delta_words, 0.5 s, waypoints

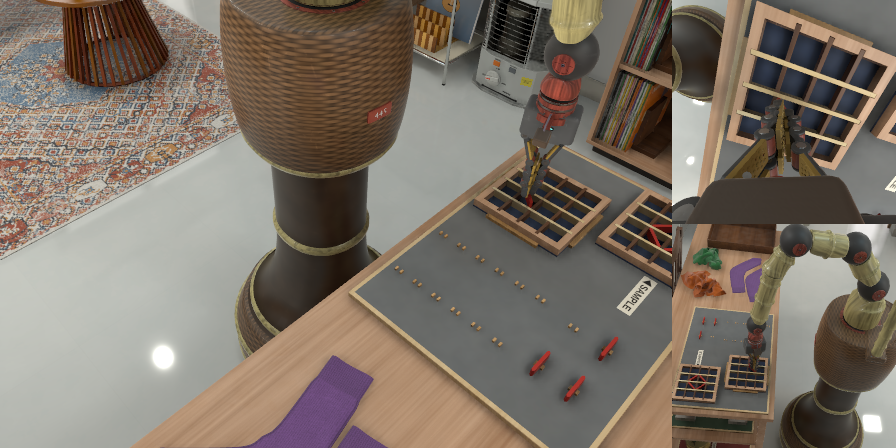R 369 777 867, 0 100 0, 91 1 -42, 0. Base. Camera 843, 0 71 70, 100 0 0

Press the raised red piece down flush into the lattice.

R left 5 down 8 near 9 cw 21 B500500500
